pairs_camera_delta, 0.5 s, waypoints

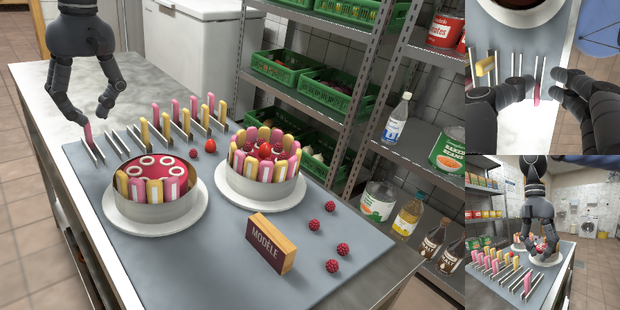R -275 -86 631, -12 85 52, -76 25 -60, 20, tips 0 -22 177, 15 20 178, -15 20 178. Base. Camera 434, 9 -83 -55

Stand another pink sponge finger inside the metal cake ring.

position x=-35 y=-25 z=+46 rotation rx=+0.2 ry=+2.9 rz=+2.2 grip=-1 thumb thumb_x=+0 thumb_y=+0 thumb_z=+0 index index_x=+0 index_y=+0 index_z=+0 middle middle_x=+0 middle_y=+0 middle_z=+0 | base forward=+0 left=+0 turn_left=+0.0
